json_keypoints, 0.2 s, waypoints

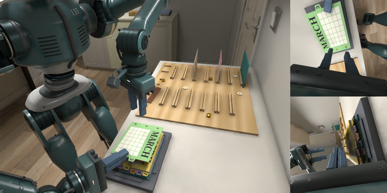R 471 -114 78, 19 98 -7, 3 -7 -100, 2. L 435 1 154, 0 -1 -100, -98 18 0, 32. Base. Camera 768 -346 521, -54 62 -56, 78 63 -6
{"right": {"points": [448.7, -231.2, 86.5, 470.7, -112.7, 89.2, 471.3, -114.3, 67.7]}, "left": {"points": [435.2, 1.9, 273.6, 409.1, 5.3, 153.6, 460.6, -4.0, 153.6]}, "base": [0.0, 0.0, 0.000]}

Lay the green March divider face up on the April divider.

{"right": {"points": [448.7, -231.2, 84.5, 470.7, -112.8, 86.4, 471.3, -114.3, 66.5]}, "left": {"points": [434.9, 2.2, 273.9, 408.9, 5.5, 153.9, 460.3, -3.7, 153.9]}, "base": [0.0, 0.1, 0.000]}
